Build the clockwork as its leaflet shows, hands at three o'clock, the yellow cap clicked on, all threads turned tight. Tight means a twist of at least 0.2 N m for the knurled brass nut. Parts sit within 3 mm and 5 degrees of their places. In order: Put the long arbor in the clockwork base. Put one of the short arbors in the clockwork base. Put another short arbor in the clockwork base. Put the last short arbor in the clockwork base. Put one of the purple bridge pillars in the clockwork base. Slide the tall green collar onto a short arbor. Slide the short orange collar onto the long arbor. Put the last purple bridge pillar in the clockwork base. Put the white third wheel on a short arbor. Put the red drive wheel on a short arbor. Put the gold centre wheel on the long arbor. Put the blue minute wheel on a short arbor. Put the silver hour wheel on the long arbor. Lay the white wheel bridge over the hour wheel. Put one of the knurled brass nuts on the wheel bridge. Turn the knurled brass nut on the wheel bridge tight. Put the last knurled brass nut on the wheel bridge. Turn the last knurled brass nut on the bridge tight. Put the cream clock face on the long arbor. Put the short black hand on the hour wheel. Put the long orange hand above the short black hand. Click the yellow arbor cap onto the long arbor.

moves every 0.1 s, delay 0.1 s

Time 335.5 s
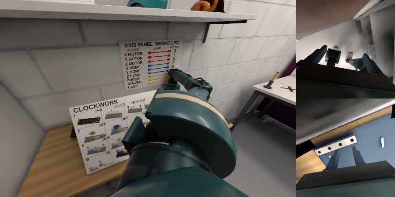C534 R549621422499600501597501523040e561559347 L433666222492599509517493598110e465615147 E428534

B476480499
R501501501 B469474499
B464469499
B460466500
B459464499
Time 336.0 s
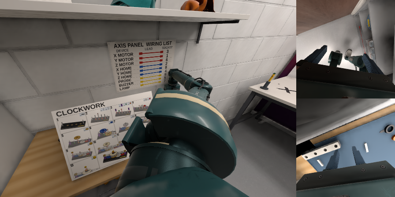C534 R549621422499600501597501523040e560559347 L433666222492599509517493598110e465615147 E428534

B458465499
B460466499
B464469500
B470474500
B476480499
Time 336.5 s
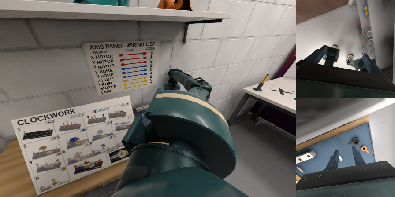C534 R549621422499600501597501523040e560559347 L433666222492599509517493598110e464615147 E428534

B483486499
B491493500
hold
hold
hold
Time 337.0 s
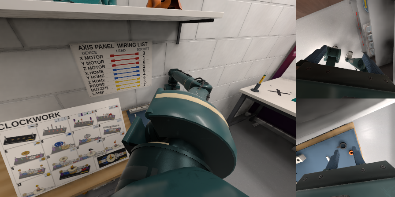C534 R549621422499600501597501523040e560559347 L433666222492599509517493598110e464615147 E428534

hold
hold
hold
R497508500500499500500
R495516500
